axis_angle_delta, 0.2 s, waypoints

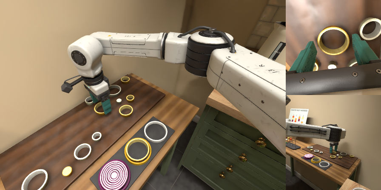R 908 34 44, 0 0 -100, 99 11 0, 74. Base. Camera 507 143 461, 56 -45 -69, -63 -78 0

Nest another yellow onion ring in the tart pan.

position: 0.0 0.0 -0.7; rotation: -0.88 -0.44 0.16 0.5
base: 0.0 0.0 0.0
